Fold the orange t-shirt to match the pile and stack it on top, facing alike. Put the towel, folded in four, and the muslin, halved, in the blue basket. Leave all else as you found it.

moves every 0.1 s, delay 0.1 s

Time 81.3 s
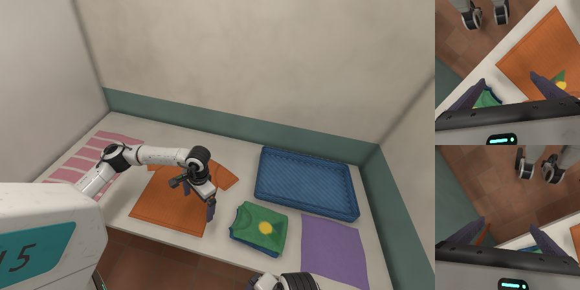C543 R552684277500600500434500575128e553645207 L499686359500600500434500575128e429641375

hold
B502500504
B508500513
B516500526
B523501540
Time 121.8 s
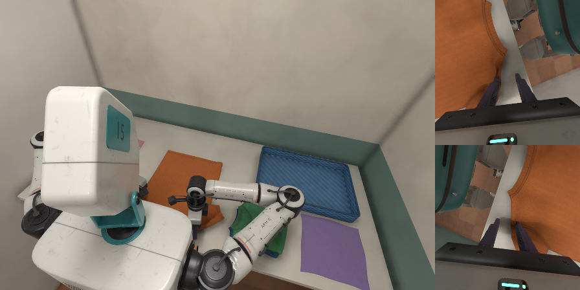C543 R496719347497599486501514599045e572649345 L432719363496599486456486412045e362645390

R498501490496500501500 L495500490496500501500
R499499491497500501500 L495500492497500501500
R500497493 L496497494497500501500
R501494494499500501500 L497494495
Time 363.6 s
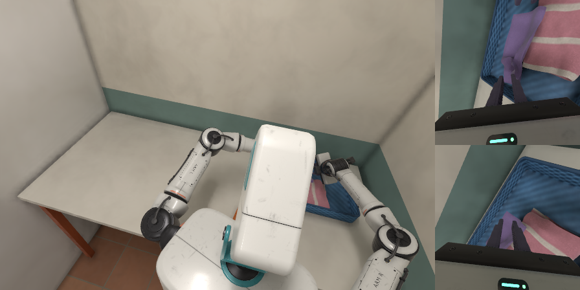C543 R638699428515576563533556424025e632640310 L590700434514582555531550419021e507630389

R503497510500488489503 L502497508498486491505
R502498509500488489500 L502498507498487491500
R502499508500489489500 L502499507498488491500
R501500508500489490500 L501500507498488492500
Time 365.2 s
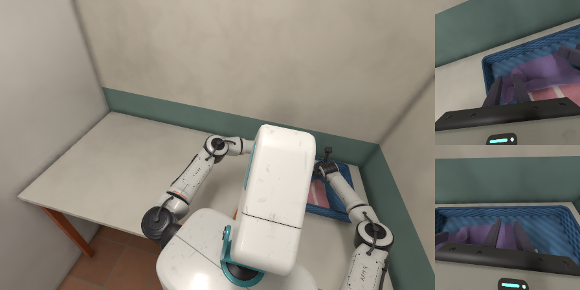C543 R639705441518566573594511468036e626648317 L593706444513582556593508465030e511639390

R499506504500494493500 L500505504499493495500
R500504503500496494500 L501504503499494496500
R500503502500497496500 L500503502499496497500
R500502501500498498503
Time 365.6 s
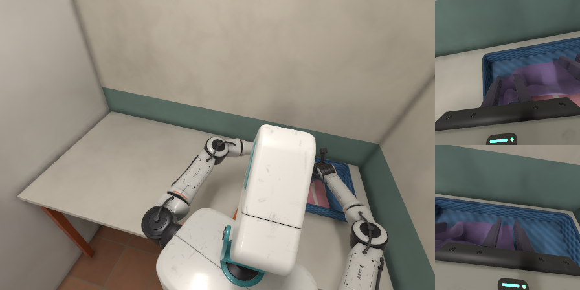C543 R639708442518564574597500476036e624650318 L593708446514582556597500476034e512641390

L500500500
hold
hold
L500500500500499500500
hold
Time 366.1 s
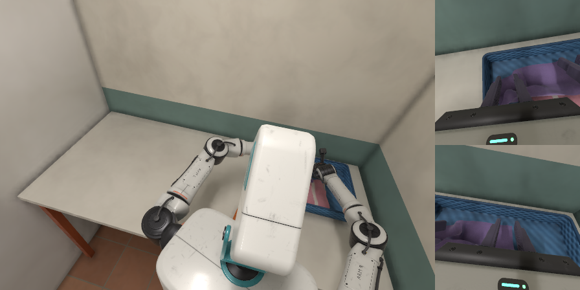C543 R639708442518564575597500476039e624650318 L593708446514582556597500476034e512641390

L500500500500500500500
hold
hold
R500502501500499500500 L501503501
R499506502500498500500 L502506502
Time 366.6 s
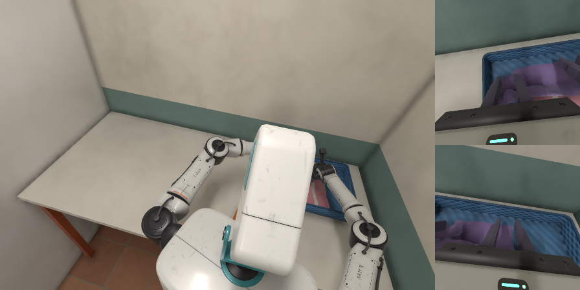C543 R639709442518564575597500477039e624650318 L593709446514582556597500476034e512641390

R498509503500497500500 L502509502
R498510504500496500500 L502511502
R498512504500495500500 L502513502
R498513504500495500497 L503513503
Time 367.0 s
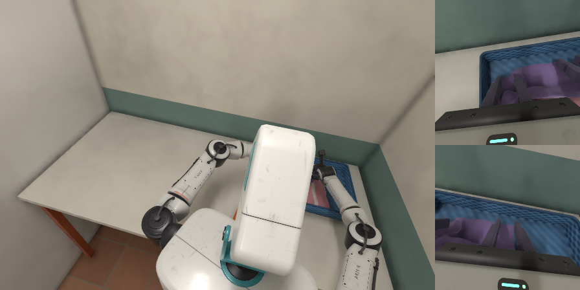C543 R638713444513564575599500483039e622655320 L594713447513582556597500476034e514644389

R498512503500495500500 L503512504
R498510503500496500500 L502511503
R499508503500497500500 L502509502
R499507502500498500500 L501506502
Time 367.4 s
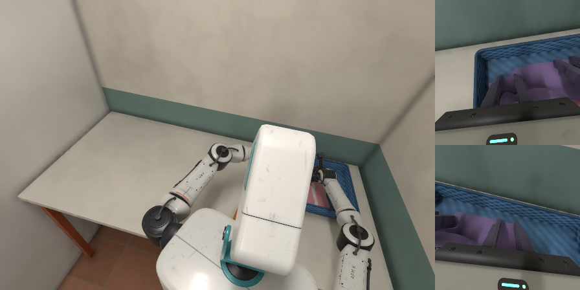C543 R637718445508565576599500489036e619660321 L595718448513582556597500477034e516648388

L501503501
R500504500500499500500
hold
hold
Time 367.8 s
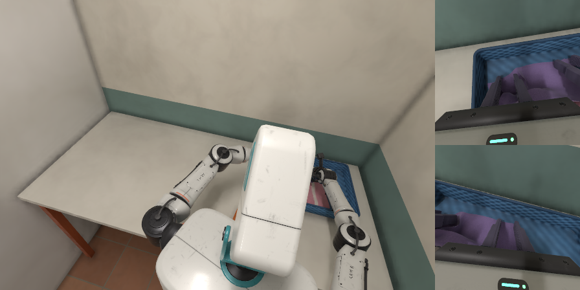C543 R637718446507564577600500491036e619661321 L595718448514582556597500476034e516648388

R500503500500501500494 L500502501500500500496
R500502500501501500490 L500502500501500500490
L500502500501500500490
R500502499501500500490 L500502500501500500490
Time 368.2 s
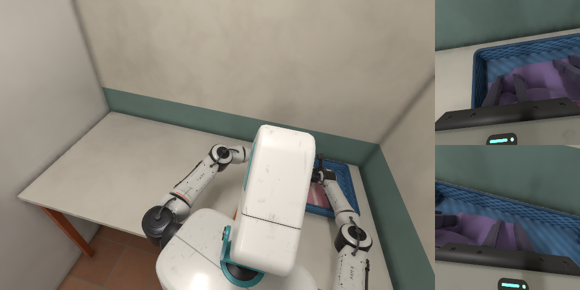C543 R637718446508563577599500490035e620661321 L595718448514581557597500476024e516648388

L500502501501500499500
R501502499501500500490 L499502500501500499495
L499502500501500500500
R500502500501500500490 L500502500501500500496
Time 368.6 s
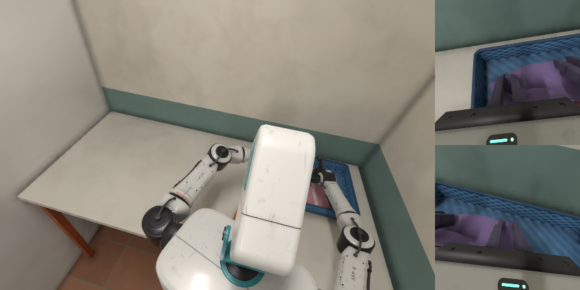C543 R637718445508561579600500490026e621661320 L595718448515580559597500476017e515648388

L500502500501500500500
R501502499501500499492 L499502500501500500493
R501502499501500499492 L499502500501500500493
R502502499501500500495 L499502500501499500500
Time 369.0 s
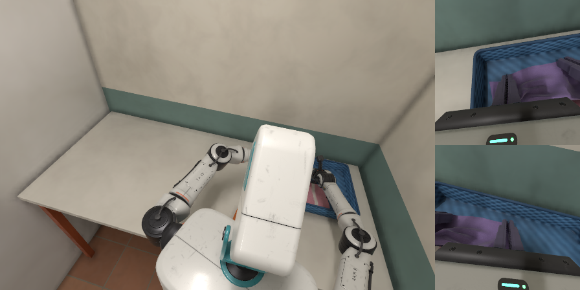C543 R636718445508559580600500490007e623661319 L595718448515578560597500476004e515647389

R502502499501500500500 L499502500501499500500
L499502500501500500500e502495499
R502502500501501500500 L499502501501500500500e500495499
R503502500501501499500 Le500500500
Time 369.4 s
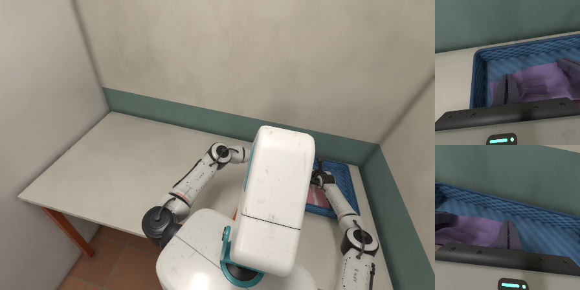C543 R636718445507558581600501491002e624661318 L595718448516577562597499476005e515646388

hold
hold
R502500499 L499500500501500501500
R501497499500500500500 L499497500501501500500
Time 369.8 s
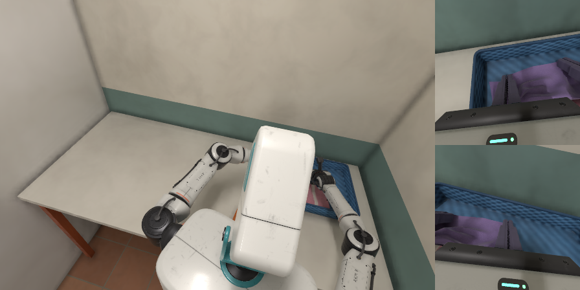C543 R636717445508557582600500490002e624661318 L596718448516576563597500476004e515646388

R500493499501500500500 L500494500501502500500
R500490499 L501491500501502500500
R500487498502501499500 L502489499502503500500
R501486497e507486495 L502486500503503499495
